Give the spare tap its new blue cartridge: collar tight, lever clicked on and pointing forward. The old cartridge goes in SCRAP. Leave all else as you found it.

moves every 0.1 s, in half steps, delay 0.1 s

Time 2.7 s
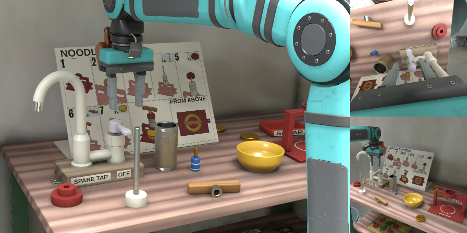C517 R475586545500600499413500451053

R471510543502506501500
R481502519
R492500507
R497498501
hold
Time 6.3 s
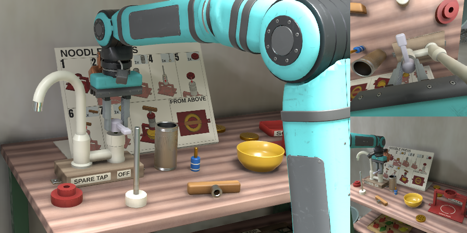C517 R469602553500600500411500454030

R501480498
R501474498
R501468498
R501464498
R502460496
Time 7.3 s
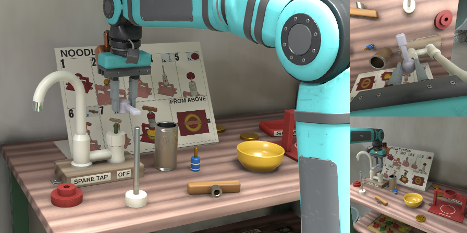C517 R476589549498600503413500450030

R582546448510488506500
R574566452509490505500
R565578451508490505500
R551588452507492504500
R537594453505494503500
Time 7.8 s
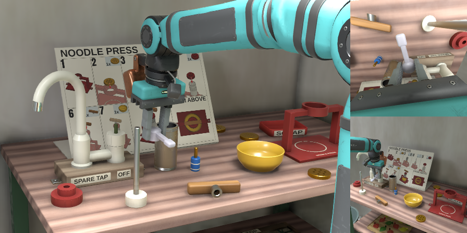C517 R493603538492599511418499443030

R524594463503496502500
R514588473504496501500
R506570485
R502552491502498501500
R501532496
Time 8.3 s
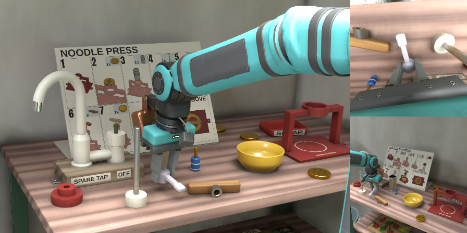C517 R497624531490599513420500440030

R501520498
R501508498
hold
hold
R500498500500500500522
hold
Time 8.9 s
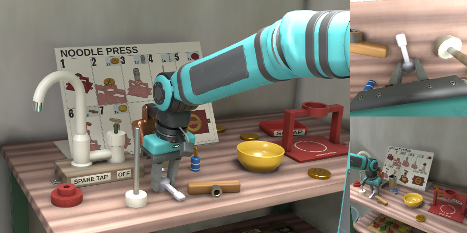C517 R497628531490599513420500440030

hold
hold
R501496498
R502488497
R504478495
R505466494
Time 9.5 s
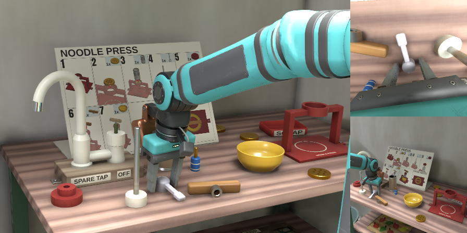C517 R497628531490599513420500440052

R505456494
R503438500500504500500
R499422512498510499511
R483410532498520499500
R466408547497528498500
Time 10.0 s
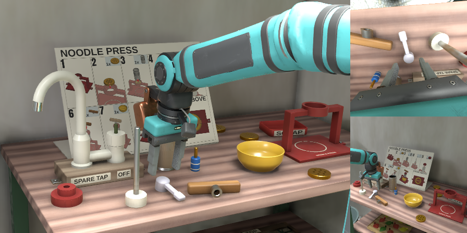C517 R498616531490599513419500442063

R449418545495536497500
R440434532495540497500
R435450516495542497500
R436462508494542498500
R440474509494544498500
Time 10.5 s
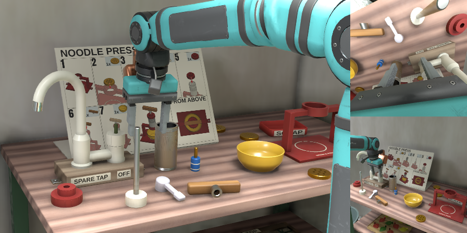C517 R486598540496599512405500467063

R444484514494544498500
R455492524494542501500
R462498532494542501500
R470504537492542502500
R477512537494542500500
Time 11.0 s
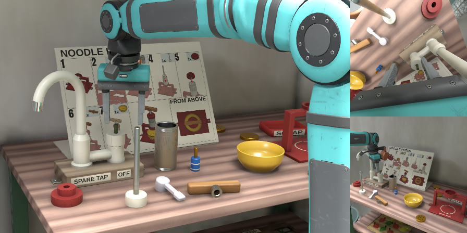C517 R474595545500600507400500503063

R483520532494542501500
R488526526494542501500
R492530518495540503500
R495532512495536504500
R499538503496524501500
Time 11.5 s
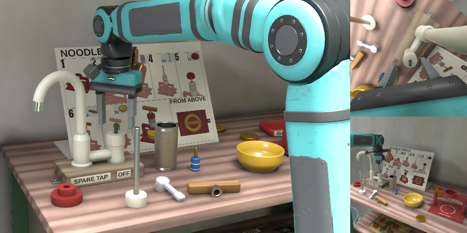C517 R469600552501600501407500537063

R500540500
R501536497
R501524497
R501510497
hold
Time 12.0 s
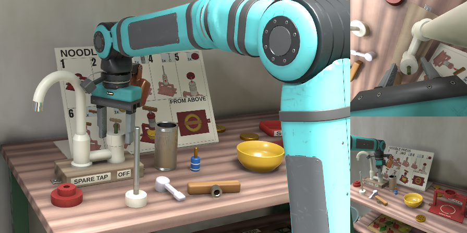C517 R469609553500600499412501547063

hold
R502498499500500500460
R502498499500500500460
R501498497500500500460
R501498497500500500490
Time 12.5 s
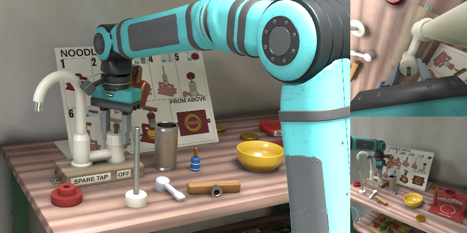C517 R469610553500600499412500547042

R501498497500500500490
R501498497500500500490
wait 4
R501498497500458500500
R501498497501414502500
R501496497501388502500
R501496496500384502500
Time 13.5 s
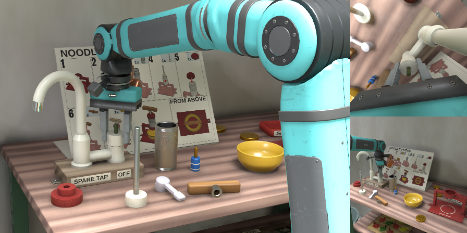C517 R469609553500600499401500514041

R502496496500384502500
R501496496500384502500
R501496496499384502500
R500496496499382502500
R501496496499382501500
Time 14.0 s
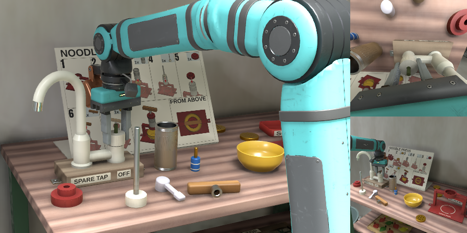C517 R469609553501600500432500427041

R500496497498390501500
R500498496498428501500
R501498496498474501511
R501498496498536500500
R500498498500582502500
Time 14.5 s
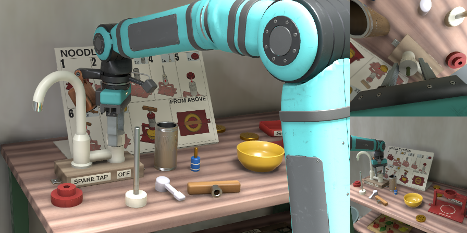C517 R469609553501600500484500401052

R500498498500610500500
R499496498500616500500
R502496499500616500500
R501498499500616500500
R501498498500616500500
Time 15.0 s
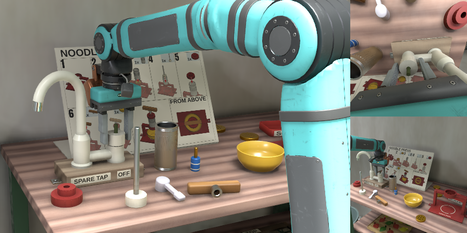C517 R469609553500600500413500451052

R501498498500618500500
R500496498500618498500
R500496498500610498500
R500498498502572500500
R499498498502526499460
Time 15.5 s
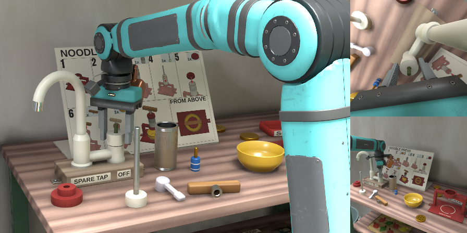C517 R469609553500600500410500544052

R501498497500464500460
R502498499500416500460
R502498499500390500490
R501498498500382500490
R502498498500382500490
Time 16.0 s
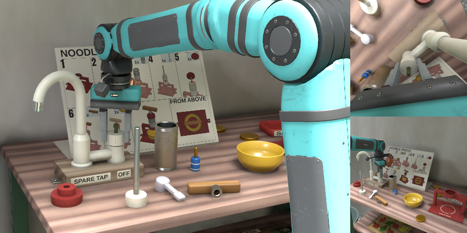C517 R469609553500600500400500495041

R500498498500382500500
R501498498500384500500
R501498498500384500500
R500498497500384500500
R499498498500390500500
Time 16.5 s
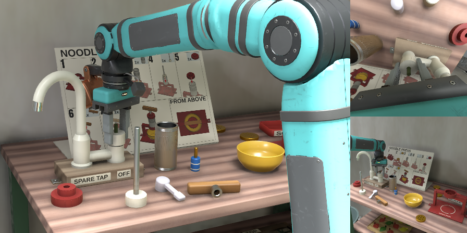C517 R469609553500600500456500410041

R499498498500426500500
R499498496500474500511
R499498496500536500500
R499498496500582500500
R500498498500610500500
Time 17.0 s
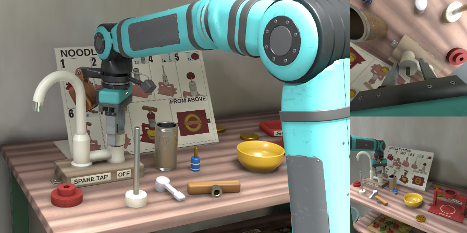C517 R469609553500600500471500404052

R502498499500616500500
R502496499500616500500
R501496499500616500500
R500496497500616500500
R501498498501618498500
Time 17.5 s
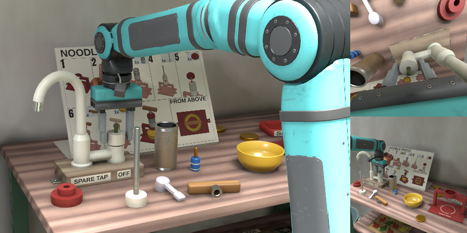C517 R469609553500600500405500468052

R500498498500618498500
R500498498500610500500
R500498498500572500500
R501498497500526500460
R502498499500464500460
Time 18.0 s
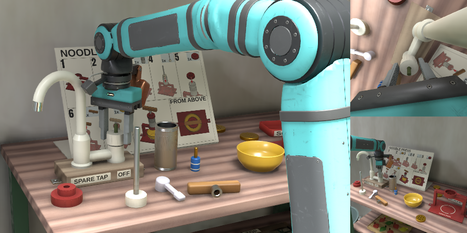C517 R469609553500600500411500546052

R502496499500416500460
R502496499500390500490
R501496498500382500490
R502496498500382500490
R500496498500384500500
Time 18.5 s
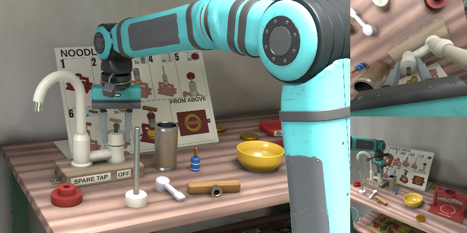C517 R469609553500600500403500475042

R501496498500384500500
R501496498500384500500
R500496497500384500500
R499496498500390500500
R499496498500426500500
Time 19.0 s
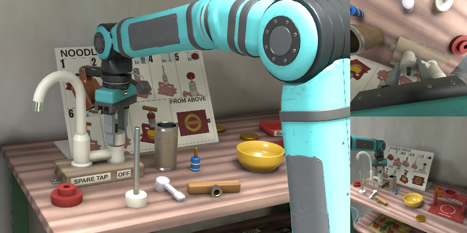C517 R469609553501600500465500406042

R499496496501466502500
hold
hold
hold
R500496496500544500511
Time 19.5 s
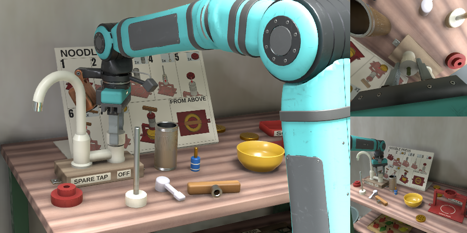C517 R469609553500600500488500401042

R500496496500588500500
R499496496500614502500
R499498498501618502500
R500498500500616500500
R500498500500616500500
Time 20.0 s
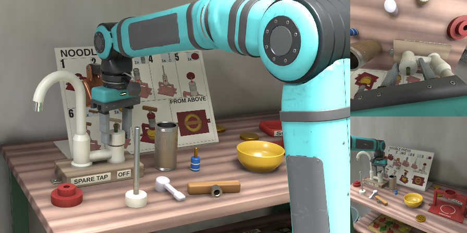C517 R469609553500600500418500443053

R501498498500616500500
R502498496500616500500
R500498498500616500500
R500498498500610498500
R500498498500574498500
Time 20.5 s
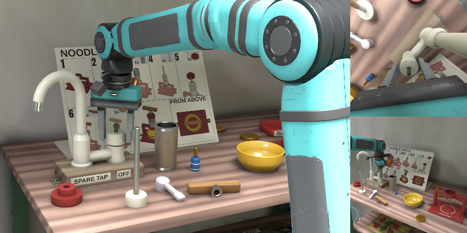C517 R469609553500600500403500525053

R501498497500526500460
R502498499500464500460
R502496499500418500460
R501496497500390500490
R501496498500384500490
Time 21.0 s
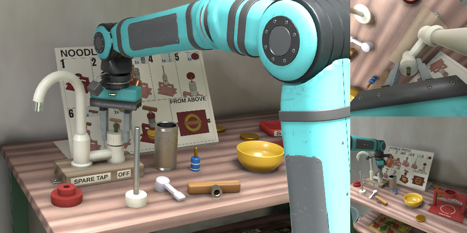C517 R469609553500600499401500515041

R502496498500382500490
R500496498500382500500
R501496498500384500500
R501496498499384502500
R500496497500384503500
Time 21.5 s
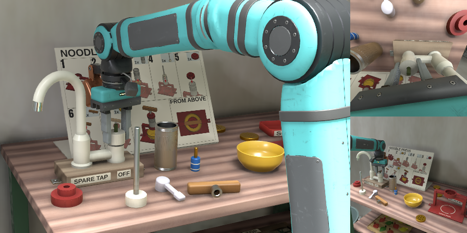C517 R469609553501600500432500426041

R500496497501390502500
R499496498500426500500
R499496496500474500511
R499496496500536502500
R500498498500582502500
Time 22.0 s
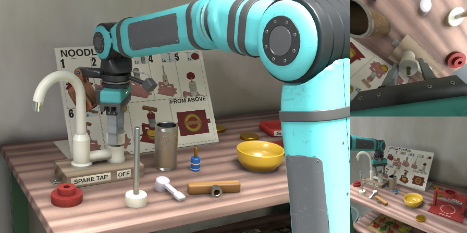C517 R469609553501600500484500401052

R502498500500610500500
R500498500500616500500
R501498497500616500500
R500498497500616500500
R501498498500618500500
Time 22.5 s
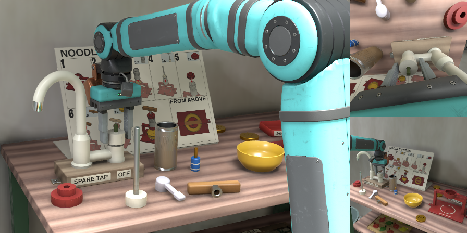C517 R469609553500600500413500450052

R501498498500618500500
R500496498500616500500
R500496498500608500500
R502498498500574498500
R501498497502526499460
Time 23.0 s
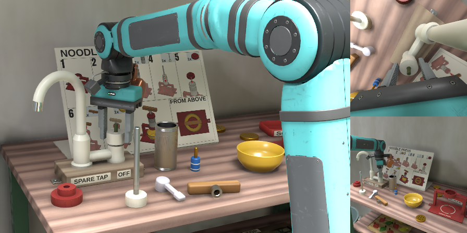C517 R469609553500600499409500540052

R501498497502464499460
R501496497500416500460
R501496497500390500490
R501496498500384500490
R502496498500382500490
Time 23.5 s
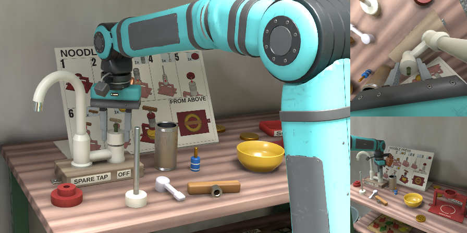C517 R469609553500600500401500485041

R500496498500382500500
R501496498500384500500
R501494498500384500500
R500492497500384500500
R500492497500390500500
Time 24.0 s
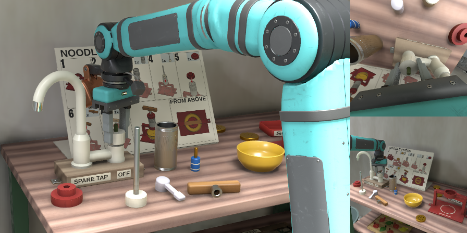C517 R469609553500600500448500415041

R501492497500426500500
R499492496500466500500
R499492496
hold
hold
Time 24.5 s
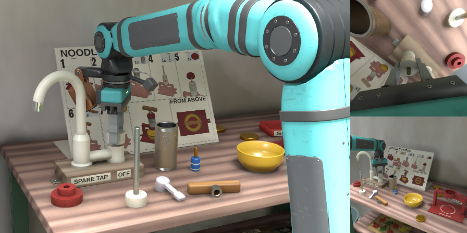C517 R469609553500600500488500401041

R500492496500544500511
R500492496500588500500
R500494498500614500500
R500500500500616500500
R502500499500616500500
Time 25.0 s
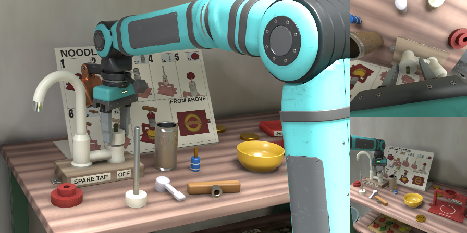C517 R469608553500600500438500421052

R500500497500616500500
R500498497500618500500
R501500498500618500500
R502498498500616498500
R502498498500608498500
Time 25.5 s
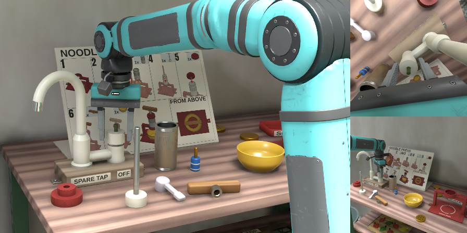C517 R469608553500600499400500507052

R500498498500574500500
R499498498500526500460
R501498497500464500460
R501498497500416500460
R501498497500390500490
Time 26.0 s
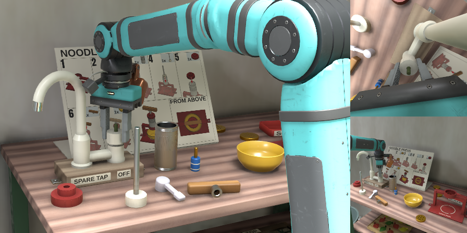C517 R469608553500600499405500532042

R501498498500382500490
R502498498500382500490
R500498498500384500500
R501498498499384502500
R499498497499384502500
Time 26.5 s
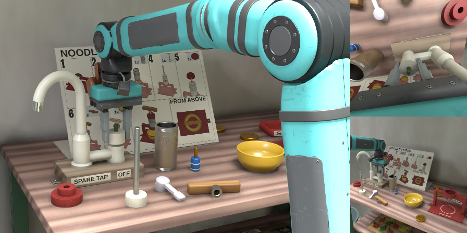C517 R469608553501600500419500441042

R500498497500382500500
R500498497500390500500
R501498497499426503500
R499498496499474502511
R499498496500536500500
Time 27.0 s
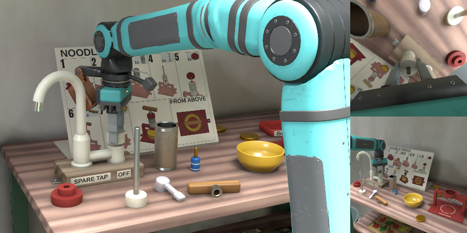C517 R469608553500600500486500401042

R499498496500584500500
R499498496500610502500
R499498496501618502500
R501498497500620500500
R501498499500618500500
